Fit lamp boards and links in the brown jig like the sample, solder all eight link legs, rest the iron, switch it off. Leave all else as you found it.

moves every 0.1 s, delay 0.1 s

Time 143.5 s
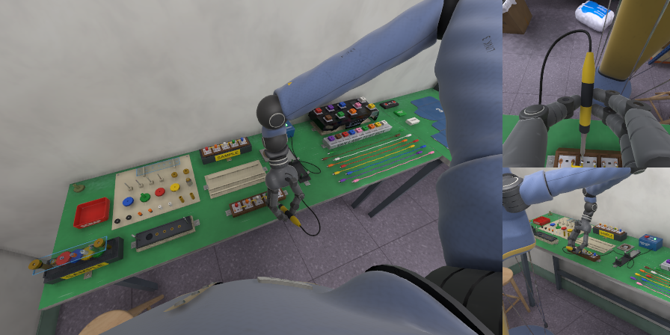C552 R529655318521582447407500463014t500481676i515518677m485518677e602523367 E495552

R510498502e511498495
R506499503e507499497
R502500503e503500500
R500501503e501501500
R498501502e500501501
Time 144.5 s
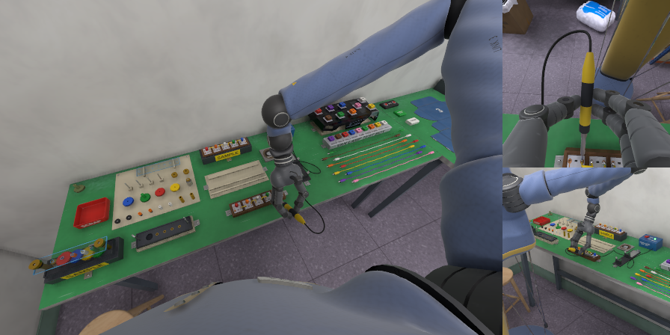C552 R533656321521582447407500463014t500481676i515518677m485518677e605523366 E495552

R499499499
hold
hold
hold
hold
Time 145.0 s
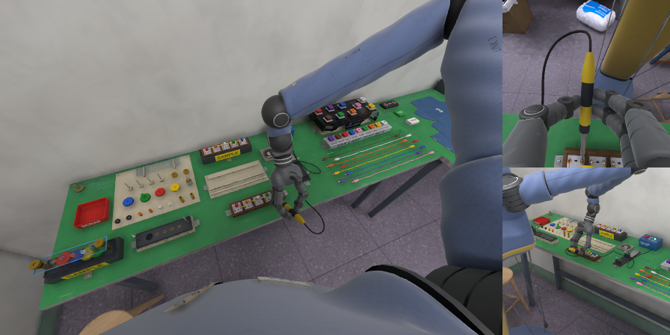C552 R533656321521582447407500463014t500481676i515518677m485518677e605523366 E495552

hold
hold
hold
hold
hold
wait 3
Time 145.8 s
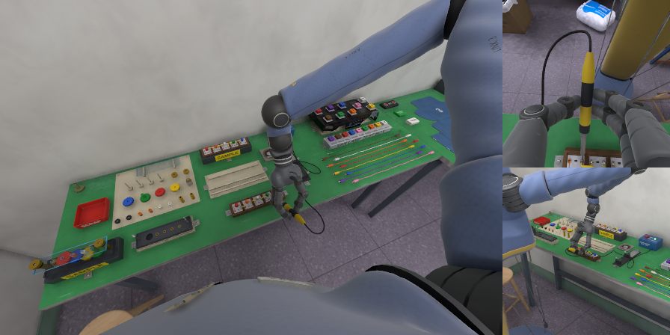C552 R533656321521582447407500463014t500481676i515518677m485518677e605523366 E495552

hold
hold
hold
R501493495499501500500
R502487492
R504479491
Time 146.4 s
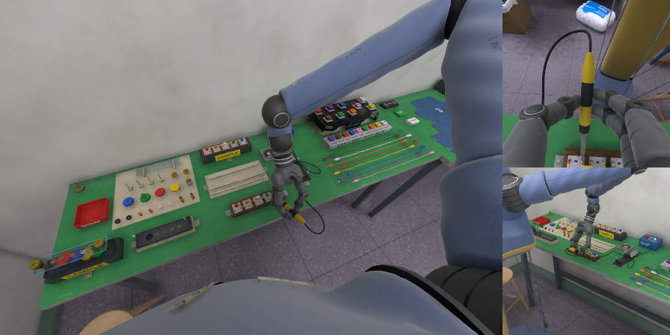C552 R533655320521582446407500464014t500481676i515518677m485518677e606523366 E495552

R506475494501500501500
R508481505503500501500e516482488
R508491518505500502500e514486489
R510499533508500503500e518490488
R513504543511500504500e522493486
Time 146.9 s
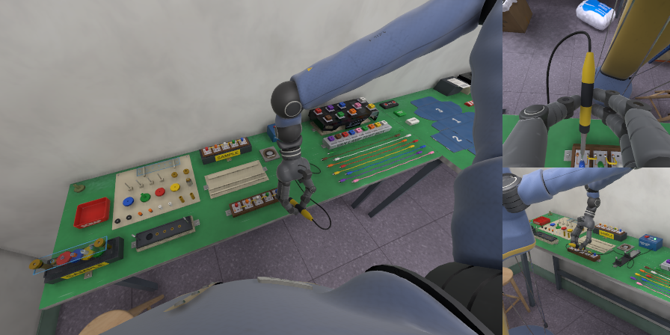C552 R537647323519585450407500464014t500481676i515518677m485518677e613515361 E495552

R515507548513500504500e525495485
R515507549513499505500e525498485
R514506549514499505500e525500485
R514506549514500504500e524502486
R514507549514500504500
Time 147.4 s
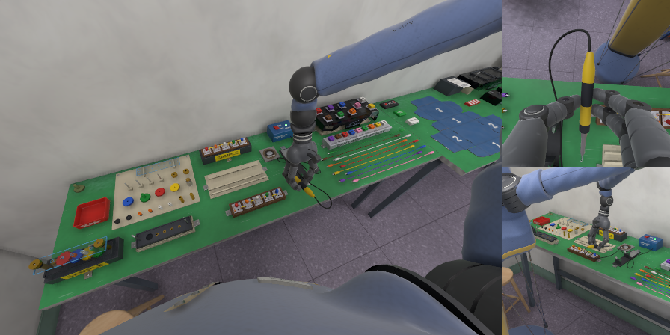C552 R545651349511595470407499463014t500481676i515518677m485518677e626513353 E495552

R515507550514500505500e532522484
R515507548514500505500e534525483
R515508544514500504500e527518485
R510514533511500503500e519521491
R505522522507500502500e516533496
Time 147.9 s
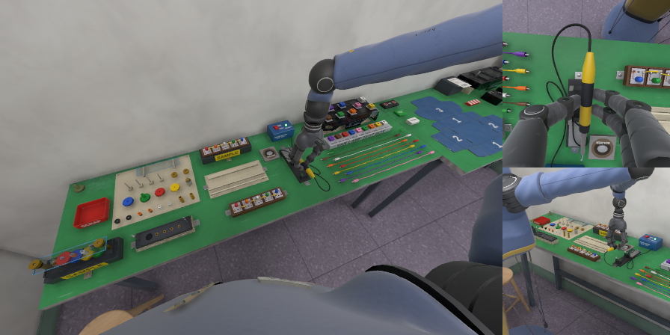C552 R553655376502600493407499464014t500481676i515518677m485518677e639520345 E495552

R502527511504500501500
R500527503
R499520499
R499513497
R499508498
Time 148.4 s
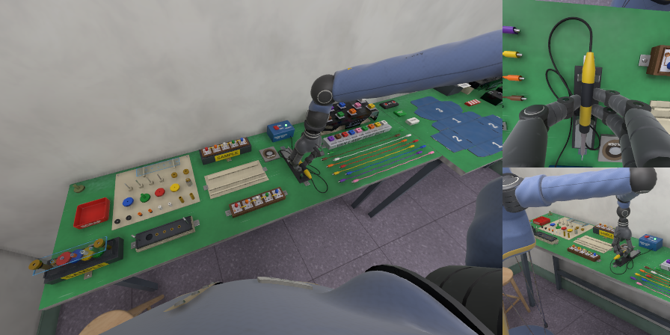C552 R554668383500600499407500463014t500481676i515518677m485518677e642533346 E495552

R499505499
hold
hold
Rm500484494
hold
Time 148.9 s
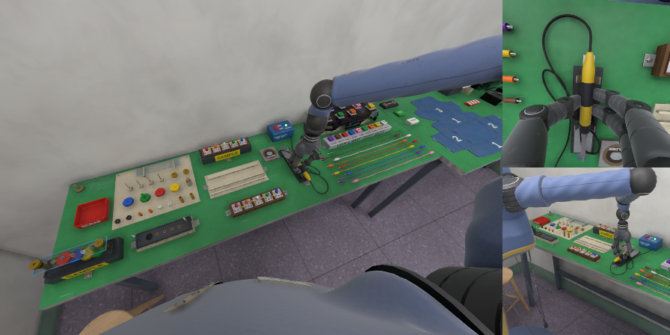C552 R554672383500600499407500463014t500482676i515518677m485518677e642535346 E495552

hold
Rt500519491i500485494m500485494
Rt500511495i500492497m500492497
Rt500497499i500503499m500503499
Rt500490501i500509501m500509501
Rt500489501i500509501m500509501
Ri500507501m500507501
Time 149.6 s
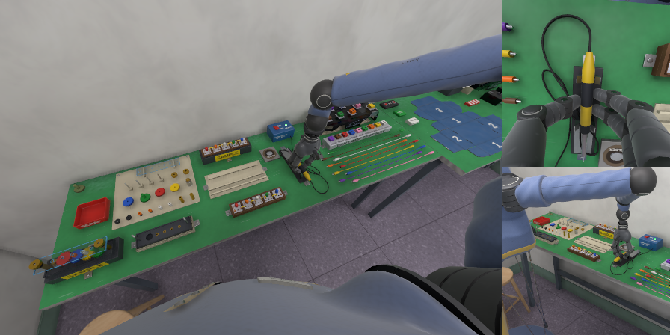C552 R554672383500600499407500463018t500480675i515520677m485520677e642535346 E495552

Rt500497500i500503500m500503500
hold
hold
hold
R499489499
R499478500i500499500
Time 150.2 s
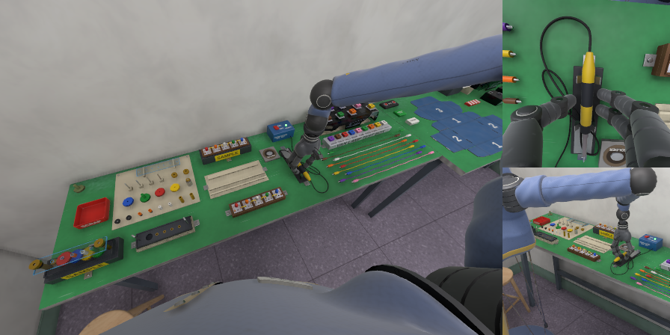C552 R554671383500600499407500463035t500471676i515528678m485528678e642535346 E495552

R496471505501500501500e502485495
R491469513501500502500
R485476525501500504500
R480484536502500505500
R477489542502499506500m500499500e488501510
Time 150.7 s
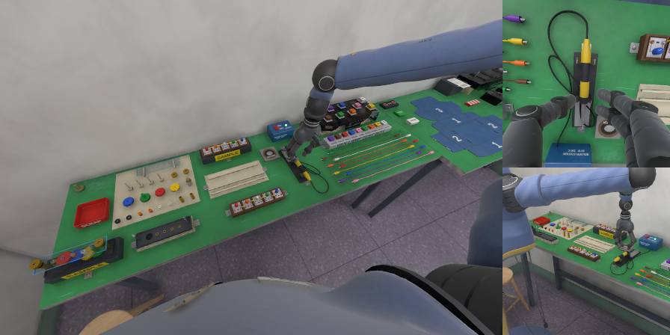C552 R550658392495600501407496463034t500471676i515527678m485528678e642528345 E495552

R476489544503499507500e487500510
R477488542503500506500
R477487541503500506500
R477487543504500507500
R477489542504500507500e487505510
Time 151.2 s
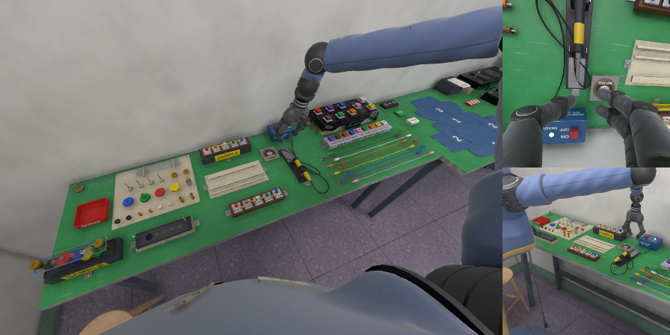C552 R537652416484599505408487462034t500471676i515527678m485527678e634528351 E495552

R479495540503500506500e482506513
R480502537502500505500e481510514
R485512529502500503500
R491518520
R495518510
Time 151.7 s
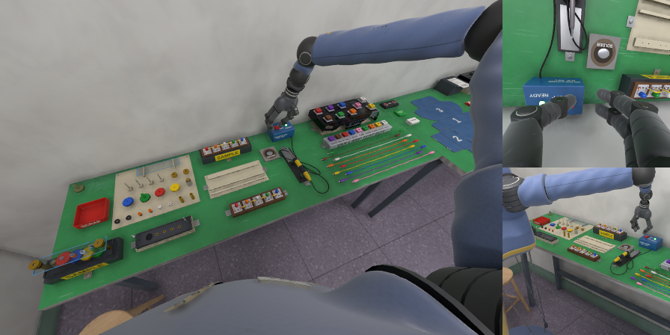C552 R527654435475597507410480461034t500471676i515527678m485527678e625531358 E495552

R497513504
R499510501
R500508499t500500501
R499507499
Rt500499501
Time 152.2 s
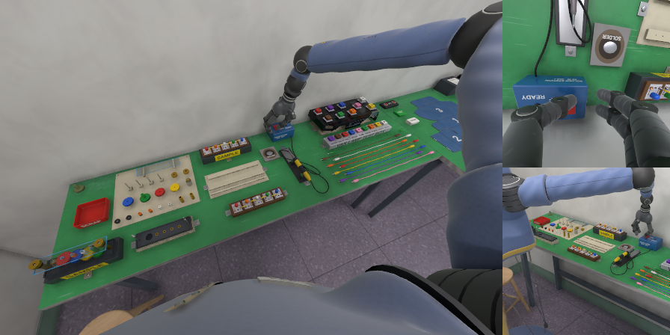C552 R526660438476597508410480461033t500472676i515527678m485527678e621536361 E495552

hold
Rt500497501
R498500499
R498493499t500496502
R500484499t500492502i500505500m500504500
R505476495499500499500t500486500i500513500m500513500e504487496
R511473489499500497500t500489499e504482495
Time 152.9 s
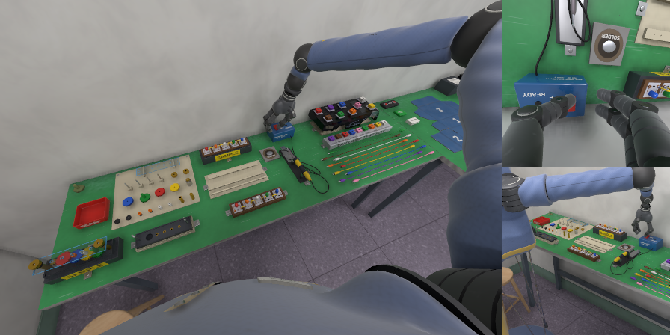C553 R526657438476597508410481461037t500469677i515528678m485528678e622535360 E495552

R520475482498500494500m500509500e506480493
R528479477497500492500e507481492
R531481475496501491500
R533481475496501490500i500501500
R529483477496500491500
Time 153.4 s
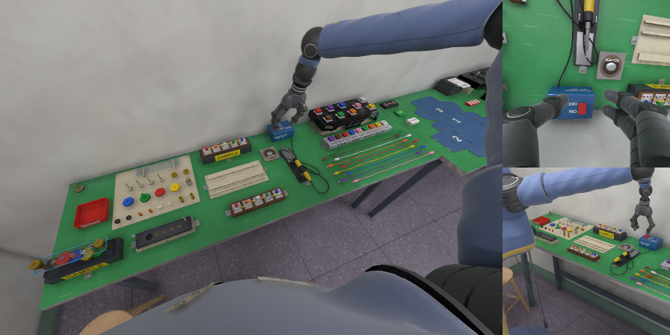C552 R539645428486599505408489463060t500458677i515540678m485540678e627524355 E495552

R525484479496500492500
R519488484497501493500
R513492488498500495500e499492498
R507496493
R503496497499500498500
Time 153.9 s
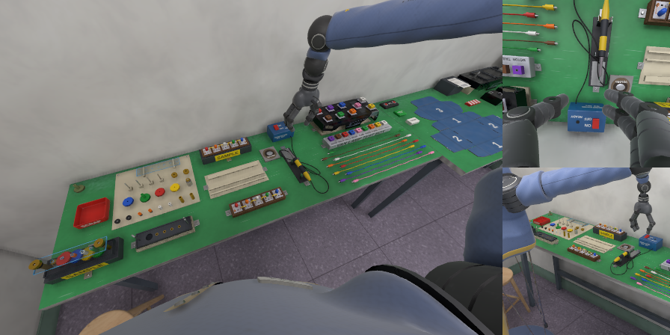C552 R552639419499600501407499464060t500458677i515540678m485540678e631517351 E495552

hold
hold
hold
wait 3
R498498499
hold
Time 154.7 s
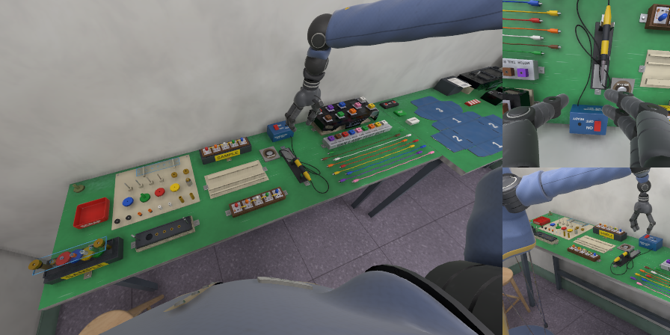C552 R553638418500600500407500464060t500458677i515540678m485540678e630516351 E495552

hold
hold
hold
hold
hold
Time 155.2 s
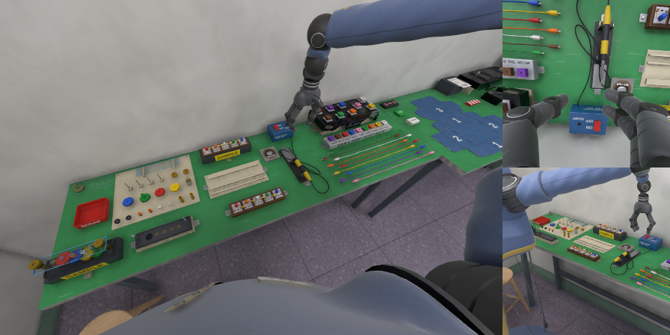C552 R553638418500600500407500464060t500458677i515540678m485540678e630516351 E495552

hold
hold
hold
hold
hold
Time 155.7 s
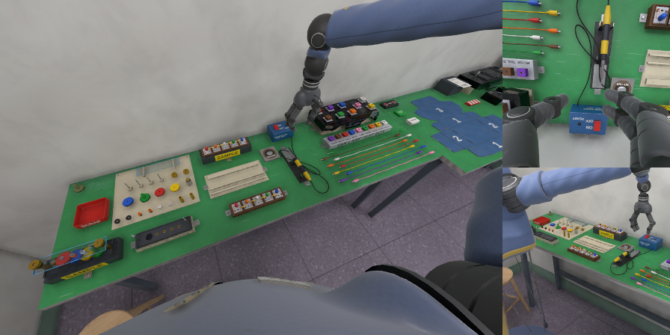C552 R553638418500600500407500464060t500458677i515540678m485540678e630516351 E495552

done
